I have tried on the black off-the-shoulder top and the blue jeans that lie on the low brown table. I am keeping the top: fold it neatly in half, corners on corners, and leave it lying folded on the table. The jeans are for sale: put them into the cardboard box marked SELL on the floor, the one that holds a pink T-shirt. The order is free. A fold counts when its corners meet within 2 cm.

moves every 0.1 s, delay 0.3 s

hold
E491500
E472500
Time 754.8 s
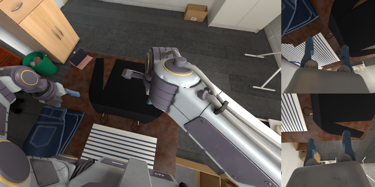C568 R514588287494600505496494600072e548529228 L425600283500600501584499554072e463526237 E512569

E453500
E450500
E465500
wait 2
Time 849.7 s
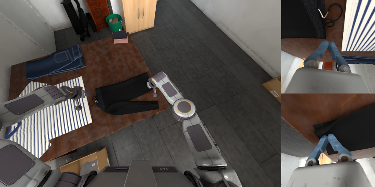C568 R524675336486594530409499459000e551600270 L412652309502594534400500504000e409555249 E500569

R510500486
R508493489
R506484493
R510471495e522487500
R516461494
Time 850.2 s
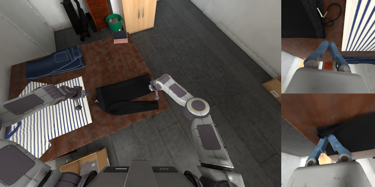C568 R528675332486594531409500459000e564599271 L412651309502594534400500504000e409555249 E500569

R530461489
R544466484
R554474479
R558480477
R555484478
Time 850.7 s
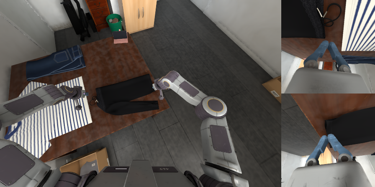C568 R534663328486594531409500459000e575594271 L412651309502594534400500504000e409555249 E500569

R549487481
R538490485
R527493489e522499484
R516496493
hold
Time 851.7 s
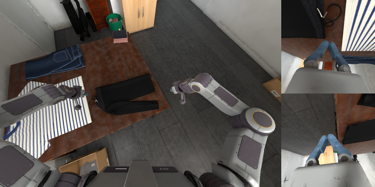C568 R561653318486594531409500459000e602587258 L412650309501594534400500504000e409554248 E500569

R490501496500499500500 L503502498
R479502492500498500500 L506504496
R463504486500497500500 L511506493
R450505481500496500500 L515508490500501500500
R441505478500496500500 L517509488
R437505477500496500500e471507518 L519509487
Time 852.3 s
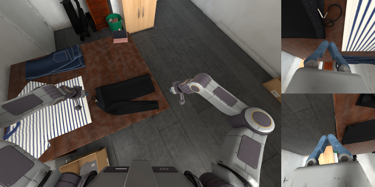C568 R558653317486594531409500458000e601587259 L413650309501594534400500504000e409554248 E500569

R436505476500496500500 L519509488
R436506475500496501500 L519509488500501500500
R436506475500496501500 L519510488
R436506475500496501500 L519510487
R435505476500496500500 L519511488
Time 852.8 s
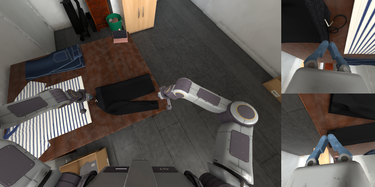C568 R536655309485594530412500453000e591588265 L419654304502594534400500505000e410554249 E500569

R435505476500496500500e445497512 L517513488500501499500
R435505476500496500500 L516515489
R436505475500496500500 L514517490
R436506475500496500500 L512520492500501500500
R436506475500496500500 L510521494
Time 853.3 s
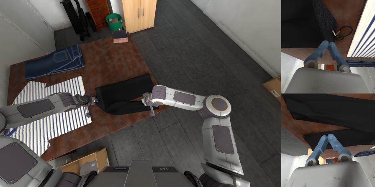C568 R511657300483594529414500449000e572589272 L427658300502594534400500506000e412555251 E500569

R438512476500496501500 L507522496
R442519478500496501500e446515486 L504523497
R456528483e460523486 L503522498
R472535489500498500500e472527487 L501520499
R486534494e486523491 L501515499
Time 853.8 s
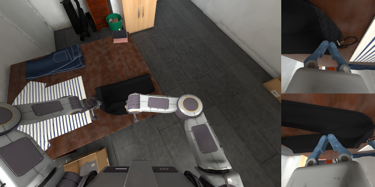C568 R485660290481594528417500444000e548589271 L431666297502594534400500507000e413560255 E500569

R495528498501499500500e494519494 L500511500
R499518499 L498506502
L495503505
L492501507
L491500508
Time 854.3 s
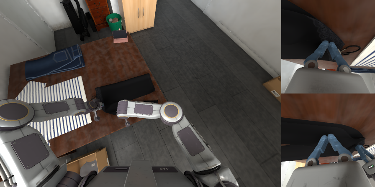C568 R473672285480594527419500442000e536598267 L432673296502594534400500507000e414566259 E500569

L490500507
R501500499 L491500508
L491500508
L491500508
L493500505
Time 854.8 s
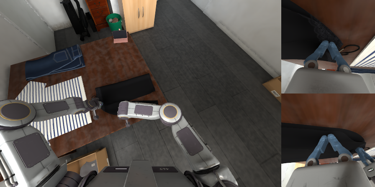C568 R473674285480594528419500442000e536600266 L429674299502594534400500507000e414567259 E500569

hold
hold
hold
hold
R500492499499492499500 L500497501500501500500
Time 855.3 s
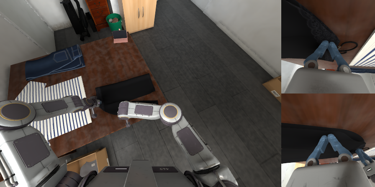C568 R473674285480594528419500442000e536600266 L426674301503594534400500507000e413567258 E500569

R501482499498485498500 L499493501
R505467501497479497500 L499487501
R513457503497477497510 L499481501
R530459506497476498507 L497477501
R547468509498475498509 L496475502
R560482512498475498500e564487511 L493475504
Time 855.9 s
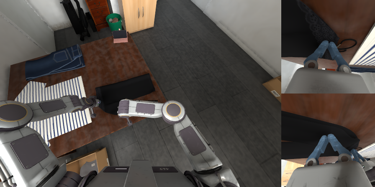C568 R474668285478595523429501430000e538596268 L426671301503594534400500508000e413566258 E500569

R566493514498475499504 L490476505
R568499514497475499500 L486478506
R570502514498475500504 L484479507
R571503514498475501500 L482481508
R571505514498475501500 L481483508
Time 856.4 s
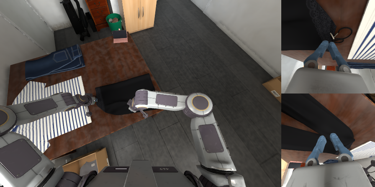C568 R494658289474596513456500410011e557587273 L423661302503594534400500508000e411559253 E500569

R567512513498475502500e549501487 L480484509
R561521512499476502500e538507487 L479485509e493497492
R547531508499478502500 L480486508
R531538505500482502500 L483488507
R516535502500488501500 L486492505
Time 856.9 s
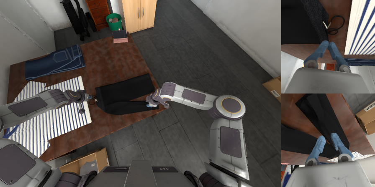C568 R521660295471596501489497401015e581585269 L416654306503594534400500508000e410555249 E500569

R507528501 L490494504
R503517501
R501509500500499500500 L497498502
L499499501
hold
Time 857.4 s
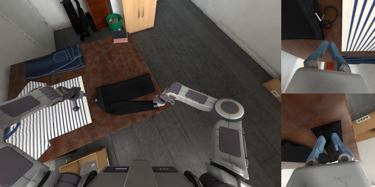C568 R531673296469595494509497400015e586590267 L410650308503594534400500508000e408555247 E500569

hold
R501502498501500500506
R501503497501501499512
R501503496501501499500
R501503495501501499513
R501503495
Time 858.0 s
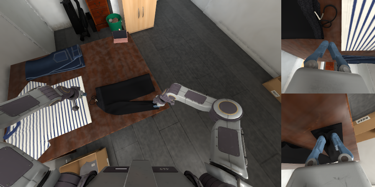C568 R531674296469595494510497401016e586591267 L410650308503594534400500508000e408555247 E500569

R501503496500500500507
R501503495
R500503495
R500503496
R500502496499501500500 L501500499
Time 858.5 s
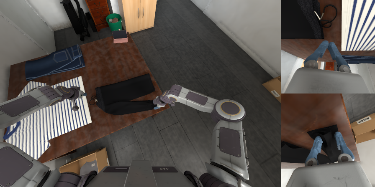C568 R532674295470595496509499400036e588591267 L410650308503594534400500508000e408555247 E500569

R500494496 L503502497
R499483497499503499500 L508504495
R493467498500510499500e505486499 L514506492
R485455499500517498494e501482499 L520508490
R467459497500522498500 L524510488
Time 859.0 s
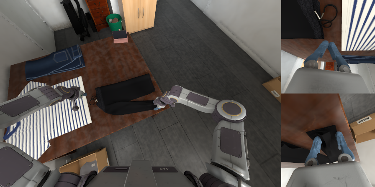C568 R532674294469595496509499400038e589591266 L410650308503594534400500508000e408555247 E500569

R450470493500525498485 L526511486
R436484491501526499500 L527512486
R430494490501526500484 L526512486
R428500489501526501500e438508514 L527514486500500500500
R428503489501526501491e433510509 L526516486
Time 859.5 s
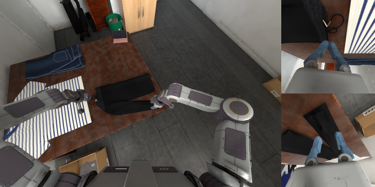C568 R524660293472596503488499401031e586585267 L417653304503594534400500508000e409554248 E500569

R427503489502526501500e430513503 L523521488
R426504489502526502489e426511497 L518524490
R429511489503526503500e426514490 L513528493
R435521490503525503500e431517484 L509530495
R450531492503523503500e446522482 L505529497
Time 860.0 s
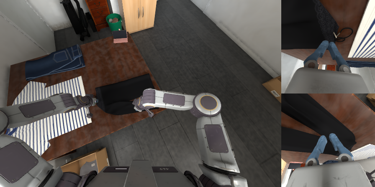C568 R496660289475596514453500412007e562588273 L428660299502594534400500508000e412556252 E500569

R467537495502519503500e462526483 L503526498
R483535498502513502500 L502520500
R493529500 L501514500
R499518500 L498508502
R500510501 L495504504
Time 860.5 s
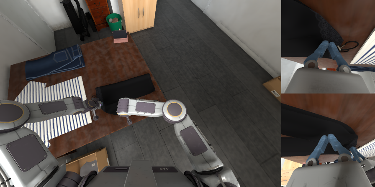C568 R472668285478595524427500432000e536595267 L431671297502594534400500508000e414564258 E500569

L493502506
L493501507
L492500507
L492500507
L492500507
